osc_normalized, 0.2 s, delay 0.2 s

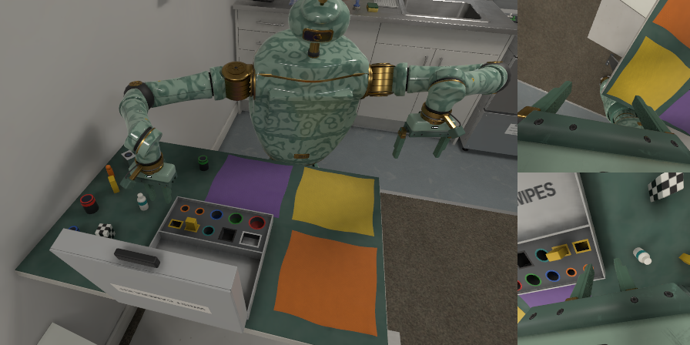R 468 -462 106, -1 0 -100, -26 -96 0, 37. L 410 275 208, 0 0 -100, 0 -100 0, 110. Base. Camera 1104 -216 798, -73 4 -69, 4 100 1

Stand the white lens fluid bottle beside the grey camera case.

[-0.114, -0.185, -0.007, 0.000, 0.000, 0.000, 0.33, 0.000, 0.000, 0.000, 0.000, 0.000, 0.000, -1.00, 0.000, 0.000, 0.000]
